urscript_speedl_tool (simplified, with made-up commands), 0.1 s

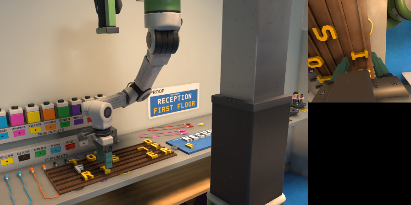R -220 498 1044, 0 100 1, 58 1 -82, 64. Base. Camera 1406, -1 23 97, 100 2 0

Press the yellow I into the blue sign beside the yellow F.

speedl(in_tool([0.000, 0.001, 0.045, 0.00, 0.00, 0.00]), a=5)
rq_move(82)
set_base([0.000, 0.000, 0.00])
